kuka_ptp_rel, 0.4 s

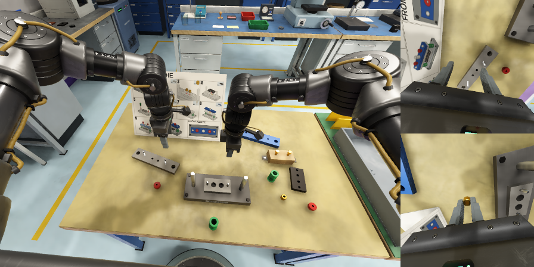R joints 94 8 -112 89 -69 5 -99, 526 -81 72, 0 0 -100, -100 0 0, 17. L joints 103 19 -120 95 -64 10 76, 544 169 112, 0 0 -100, -100 0 0, 62. Torso joints 787. Base. Camera 128 6 630, 66 5 -75, 8 -100 0

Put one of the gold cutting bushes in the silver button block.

R: PTP_REL {A1 0.72, A2 -1.97, A3 1.62, A4 11.40, A5 -0.92, A6 -3.25, A7 12.68}
R: GRIP(0.5)
L: PTP_REL {A1 0.21, A2 0.08, A3 0.07, A4 0.12, A5 -0.10, A6 0.15, A7 0.03}
SET_torso({t1 -1.9})
